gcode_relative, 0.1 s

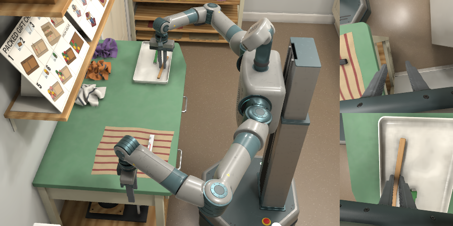R 527 -399 817, 0 0 -100, 99 -12 0, 13. L 538 519 893, 0 0 -100, 1 100 0, 50. Base. Camera 284 1427 2195, 8 -72 -69, -100 -10 -2

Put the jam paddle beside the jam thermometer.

T1 G91 G1 X0.4 Y0.0 Z3.1 A0.0 B0.0 C0.0 S9.5
